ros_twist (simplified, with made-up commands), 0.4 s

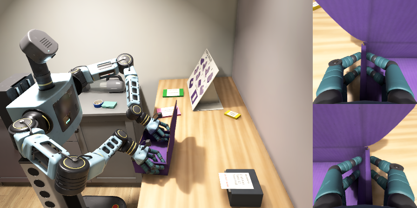R 522 -120 893, 77 -8 -64, -10 -99 0, 14, tips 18 -13 128, 19 16 129, -19 17 129, -19 -18 129. L 548 94 886, 75 -9 -66, -11 -99 1, 3, tips 19 7 128, 19 -12 129, -19 -12 129, -19 7 127. Base. Camera 643 -847 1643, -13 85 -51, 99 9 -9

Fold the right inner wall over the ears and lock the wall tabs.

right_twist: {linear: {x: -0.001, y: -0.018, z: -0.001}, angular: {x: -0.04, y: 0.02, z: -0.03}}
right_gripper: {position: 0.000}
right_thumb: {thumb_x: 0.000, thumb_y: 0.007, thumb_z: -0.003}
right_index: {index_x: 0.000, index_y: -0.014, index_z: -0.006}
right_middle: {middle_x: 0.000, middle_y: -0.013, middle_z: -0.008}
right_ring: {ring_x: 0.000, ring_y: 0.014, ring_z: -0.007}
left_twist: {linear: {x: 0.000, y: 0.000, z: 0.000}, angular: {x: 0.00, y: 0.00, z: 0.00}}
left_gripper: {position: 0.000}
left_thumb: {thumb_x: 0.000, thumb_y: 0.000, thumb_z: 0.000}
left_index: {index_x: 0.000, index_y: 0.000, index_z: 0.000}
left_middle: {middle_x: 0.000, middle_y: 0.000, middle_z: 0.000}
left_ring: {ring_x: 0.000, ring_y: 0.000, ring_z: 0.000}
cmd_vel: {linear: {x: 0.000, y: 0.000}, angular: {z: 0.000}}
